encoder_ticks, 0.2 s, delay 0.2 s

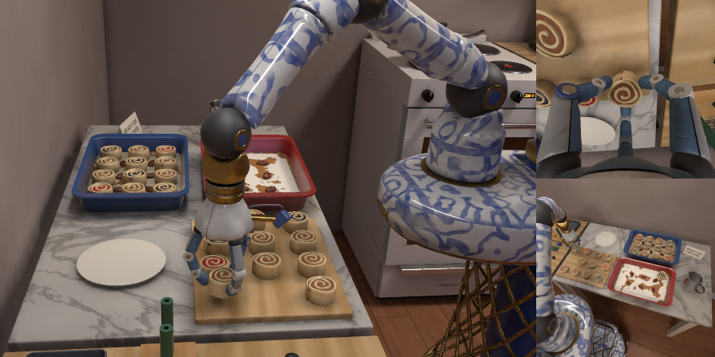R joints -13 52 19 81 -19 50 -12, 554 234 60, 0 -1 -100, 64 77 -1, 43, tips 0 -30 146, 26 15 146, -25 14 146. Torso joints 551. Base. Camera 626 1088 631, -14 -90 -41, -99 14 5
1895,2636,2262,2975,1827,2621,1908,43,0,-30,146,26,15,146,-25,14,146,551,0,0,2048

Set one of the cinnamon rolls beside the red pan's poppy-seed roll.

1988,2527,2258,3077,1862,2621,1890,39,0,-29,147,24,13,146,-23,14,146,551,0,0,2048
